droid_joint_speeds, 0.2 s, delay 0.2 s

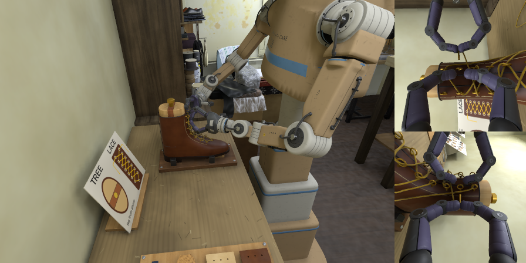R joints 25 29 -54 75 -15 31 32, 449 -54 206, 42 91 -2, 5 0 100, 0, tips 0 -8 130, 0 6 131. L joints 20 16 -79 85 38 -4 29, 439 -16 203, 81 -58 -4, -5 0 -100, 12, tips 0 14 130, 0 -14 131. Torso joints 667. Base. Camera 447 828 642, -4 -86 -51, -100 8 -5

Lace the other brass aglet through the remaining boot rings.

[0.00, 0.00, 0.00, 0.00, 0.00, 0.00, 0.00, 1.00, 0.000, 0.000, 0.000, 0.000, 0.000, 0.000, 0.00, 0.00, 0.00, 0.00, 0.00, 0.00, 0.00, 0.90, 0.000, 0.000, 0.000, 0.000, 0.000, 0.000, 0.000, 0.000, 0.000, 0.00]
